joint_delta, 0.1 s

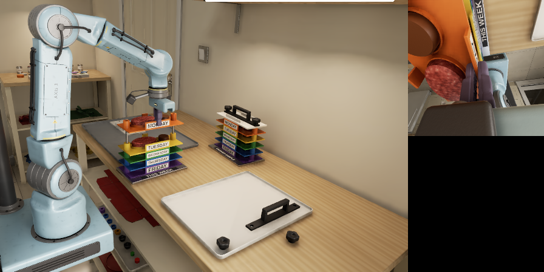R joints -24 0 -20 116 -21 75 -18, 405 26 202, 0 0 -100, 2 -100 0, 3. Torso joints 468. Base. Camera -85 -870 546, 57 74 -36, 80 -59 6

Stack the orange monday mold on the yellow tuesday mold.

R500501500502503497499497
